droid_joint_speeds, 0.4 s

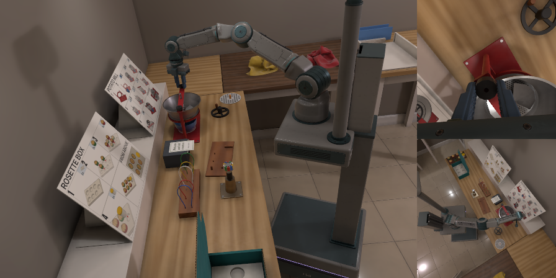R joints 20 61 44 51 -39 80 -74, 740 -38 206, 0 0 -100, -100 4 0, 28. Torso joints 595. Base. Camera -163 1330 995, 41 -71 -58, -90 -42 -13

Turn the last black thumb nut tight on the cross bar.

[-0.15, -0.11, -0.42, 0.02, 0.36, -0.11, 2.05, 1.00, 0.000, 0.000, 0.000, 0.000]
